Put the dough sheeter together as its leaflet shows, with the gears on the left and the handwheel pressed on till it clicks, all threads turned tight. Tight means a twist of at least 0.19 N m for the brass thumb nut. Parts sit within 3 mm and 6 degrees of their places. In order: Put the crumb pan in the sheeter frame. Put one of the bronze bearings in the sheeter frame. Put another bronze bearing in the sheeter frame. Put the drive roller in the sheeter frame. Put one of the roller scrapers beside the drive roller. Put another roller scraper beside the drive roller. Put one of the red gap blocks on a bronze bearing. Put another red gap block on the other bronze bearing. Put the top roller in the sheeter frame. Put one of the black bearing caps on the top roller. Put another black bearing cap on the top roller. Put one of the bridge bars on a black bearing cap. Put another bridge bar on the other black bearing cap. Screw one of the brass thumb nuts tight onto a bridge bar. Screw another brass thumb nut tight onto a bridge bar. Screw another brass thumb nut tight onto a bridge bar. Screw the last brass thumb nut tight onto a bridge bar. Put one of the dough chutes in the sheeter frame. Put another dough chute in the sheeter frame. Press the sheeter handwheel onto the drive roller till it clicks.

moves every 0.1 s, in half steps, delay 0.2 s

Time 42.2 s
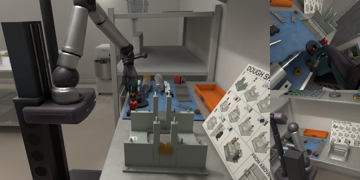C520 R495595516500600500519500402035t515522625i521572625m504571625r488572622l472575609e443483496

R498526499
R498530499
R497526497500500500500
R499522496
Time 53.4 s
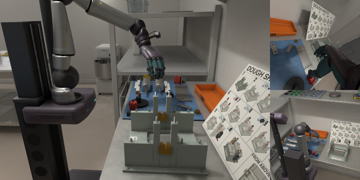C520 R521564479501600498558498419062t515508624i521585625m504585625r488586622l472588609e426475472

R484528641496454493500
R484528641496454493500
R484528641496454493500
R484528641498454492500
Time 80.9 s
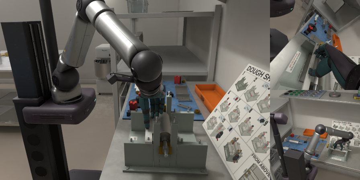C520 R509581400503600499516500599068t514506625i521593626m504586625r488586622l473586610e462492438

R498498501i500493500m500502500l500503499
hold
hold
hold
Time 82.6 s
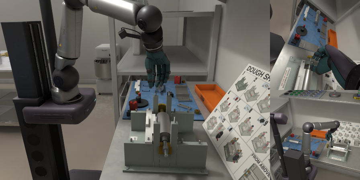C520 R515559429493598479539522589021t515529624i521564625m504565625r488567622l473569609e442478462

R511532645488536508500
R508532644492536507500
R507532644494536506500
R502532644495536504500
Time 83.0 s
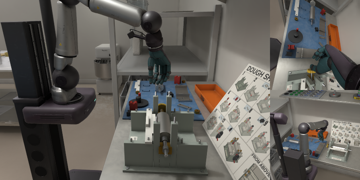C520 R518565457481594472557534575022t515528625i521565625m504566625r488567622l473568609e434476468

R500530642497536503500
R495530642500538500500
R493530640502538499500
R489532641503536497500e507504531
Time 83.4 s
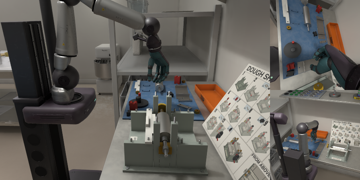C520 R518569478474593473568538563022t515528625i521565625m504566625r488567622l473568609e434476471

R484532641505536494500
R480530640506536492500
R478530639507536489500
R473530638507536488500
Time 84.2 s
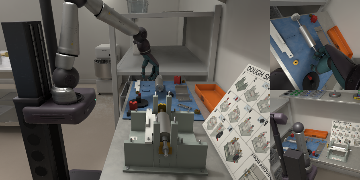C520 R514580526473596489590530531022t515528625i521565625m504566625r488567622l473568609e437478482

R459528634506536473500
R458526624506532473500e463528599
R461528610504530474500e460532600
R467532590504524478500
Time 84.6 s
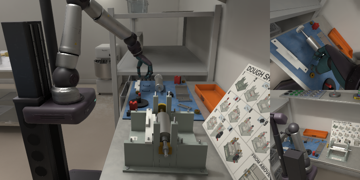C520 R508585549483599497598517512022t515528625i521565625m504566625r488567622l473568609e436481494

R472540567501518483500
R482542543500512487500
R489538524
R495524510501504496500
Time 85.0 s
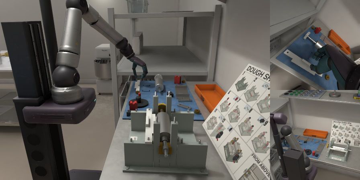C520 R503592567497600500600503497022t515528625i521565625m504566625r488567622l473568609e429487512

R499514502
hold
hold
hold
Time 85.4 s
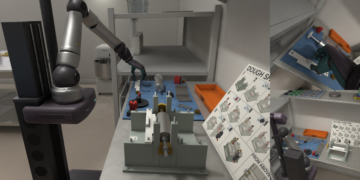C520 R502596569500600500600500494022t515528625i521565625m504566625r488567622l473568609e428489515

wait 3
R499498496
hold
R499498496
hold
hold
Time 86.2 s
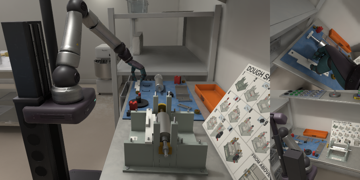C520 R502596569500600500600500494022t515528625i521565625m504566625r488567622l473568609e428489516

R499508496
R500516494
R500524494
R501526496
R499524498
R499518498
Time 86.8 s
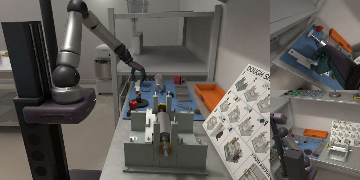C520 R502599568500600500600500494022t515528625i521565625m504566625r488567622l473568609e428491517

R499510498
R499504498
hold
hold
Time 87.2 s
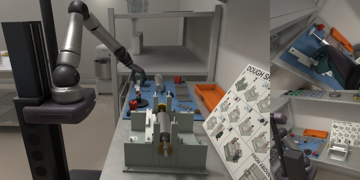C520 R502602568500600500600500494023t515528625i521565625m504566625r488567622l473568609e428492519

hold
hold
R502498499t500505500i500496501m500496501r500494500l500495500
R504498499
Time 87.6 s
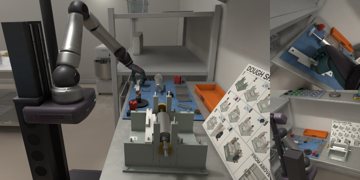C520 R502603568500600500600500494023t515528625i521565625m504566625r488567622l473568609e428492519

R506498498t500506500i500495500m500495500r500494500l500495500
R506500498t500505500i500493500m500494500r500494500l500495500
Rt500505500i500493500m500494500r500494500l500495500
Rt500506499i500499499m500494499r500494500l500495500
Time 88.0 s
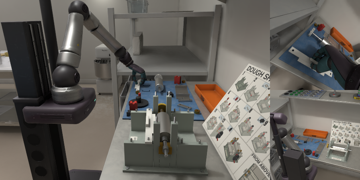C520 R503602568500600500600500494012t515533625i521560626m504560626r488559622l473562609e429492519

Rt500508499m500500499r500499499l500495500
Rt500507498i500494499m500498499r500498499l500493500
Rt501512496i500491499m500497499r500497499
Rt501516494i499488497m501494498
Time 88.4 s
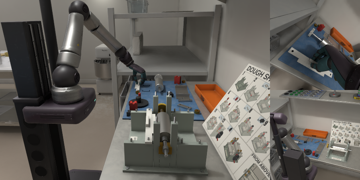C520 R504602568500600500600500494009t515535625i521559625m504558626r487557622l473556609e429492519

hold
Rr501496499
Rm500496498
R498500499t502516494
R499492496
R500478492
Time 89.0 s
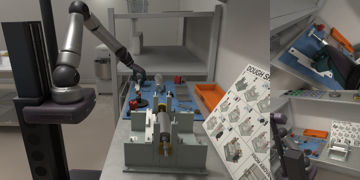C520 R504602568500600500600500494006t515535625i521556626m504556625r487555622l473552609e429492519

R504458478501500502500
R507438460501500504500
R514434435500500508500
R521438406501500510500i500489496m500498500
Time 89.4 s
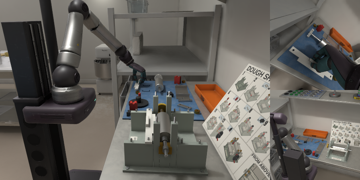C520 R504598566499600500600501494006t516535625i521556626m504556625r488554622l473552609e429489514

R527446383500500513500
R529450368500500515500
R529450363500500513500
R529452363502500512500
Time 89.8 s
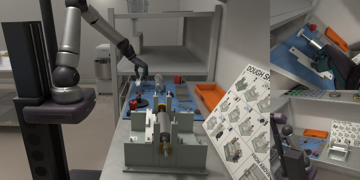C520 R507589554495600500600505494006t516535625i521556626m504556626r488554622l473552609e431483503

R529452363501500510500
R529452363500500508500
R527450364500500508500t500516495m500498499
R527452364500500506500
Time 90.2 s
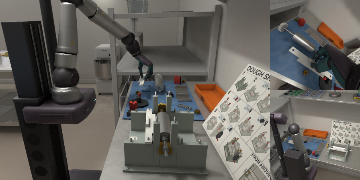C520 R512580529487599501599513494006t516535625i522556626m504556626r488554622l473552609e429477483

R527452364500500506500
R529452363
R529450363499500504500
R529450363
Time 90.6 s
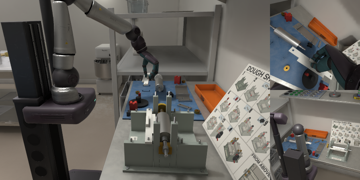C520 R516574509483599501598517494006t516535625i522556626m504556626r488554622l473552609e426476475

R527452362
R527452362
R527452362
R527452364
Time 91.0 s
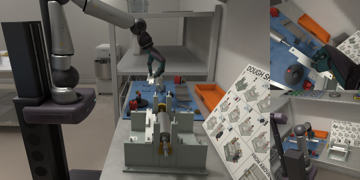C520 R522565483481598501598519494006t516535625i522556626m504556626r488554622l473552609e423475470

R527454364499500498500
R527460362499500496500i499488495
R528470360498500494500
R528480358498500492500
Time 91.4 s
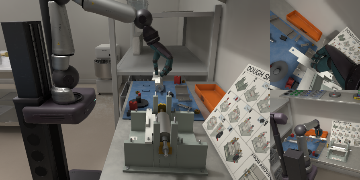C520 R527557461482598501598518494006t516535625i522556626m504556626r488554622l473552609e426475471

R528488358500500492500e569510508
R527490356499500490500e578514501
R527492356499500490500
R527494356498500488500
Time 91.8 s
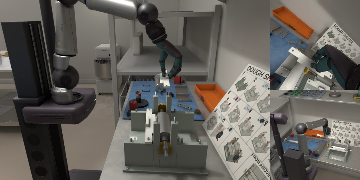C520 R532554437485599501599515494006t516534625i522555626m504556625r488554622l473552609e437477472

R524508365498500488500
R520532381498500488500
R516556407499500490500
R509578434500500492500
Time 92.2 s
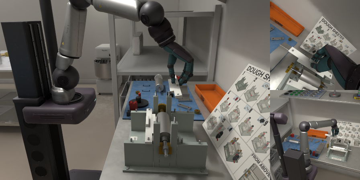C520 R537554414491600501599509494006t516534625i522555626m504556625r488554622l473552609e450480467

R506582458
R502580472499500496500
R500564481
R500548487t500516495m500499500
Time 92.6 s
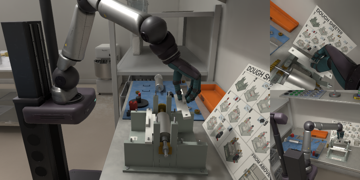C520 R539566403495600500600505495006t516534625i522555626m504556625r488554622l473552609e458484461

R500532492499500498500
hold
hold
R498500499
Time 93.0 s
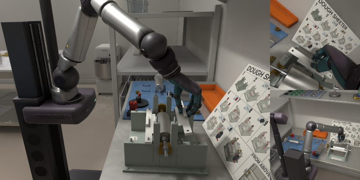C520 R539574401496600500600504494006t516534625i522555626m504556626r488554622l473552609e460485459

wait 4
R499498502
hold
hold
hold
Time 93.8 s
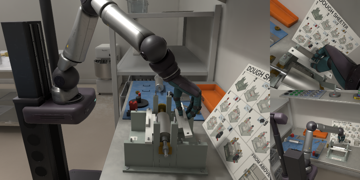C520 R539575401496600500600504495006t515534625i522555626m504556626r488554622l473552609e460485459

hold
R496500499501500504500
R494502500502500512500
R491506499501500518500
R490506501501500525500e533518511
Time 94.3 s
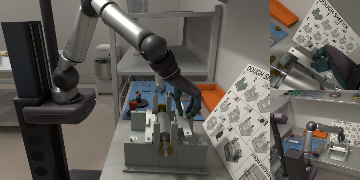C520 R539575401495600500600505495006t515534625i522555626m504556626r488554622l473552609e460486459

R490508501502500527500e535520512
R490506501502500527500e536522510
R490506501501498525500
R492508500501498518500
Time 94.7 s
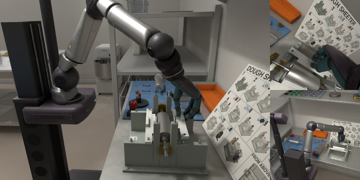C520 R537577401480598502598520495006t515534625i522555626m504556626r488554622l473552609e466489461

R494510500
R496512499
R498512501501500502500
R498514501
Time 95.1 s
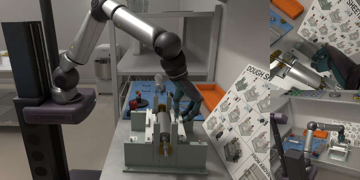C520 R536578401472596502596528496006t515534625i522555626m504556626r488554622l473552609e469491461

R498512501
R498512501
R498512501
R498510501
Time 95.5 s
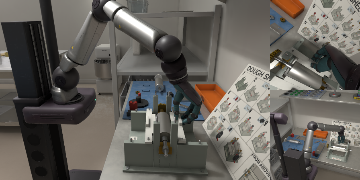C520 R536580401472596502596528496006t515534625i522555626m504556626r488554622l473552609e470491460

hold
hold
hold
Rt500510497i499492497m500499500r500498499
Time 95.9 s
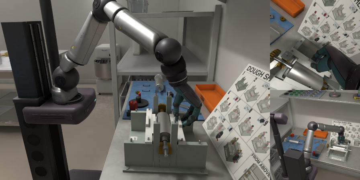C520 R536582401472596502596528496007t515533625i522556626m504556626r487554622l473552609e471492460

Rt500502499i500498499m500499500r500499500
R498498499t500498500i500502500m500502500r500502500l500502500
Rt500497500i500504500m500504500r500504500l500504500
Rt500495500i500508500m500508500r500508500l500508500
Rt500494500i500509500m500508500r500510500l500510500
Rt500497500i499506500
Rt500500499m500502499l500508500
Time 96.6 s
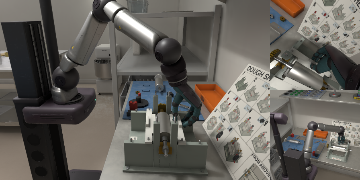C520 R536582401472596502596528496017t515529625i522562626m504562626r488560622l473558609e471492460

Ri499500499
Ri500499500
R498498501
hold
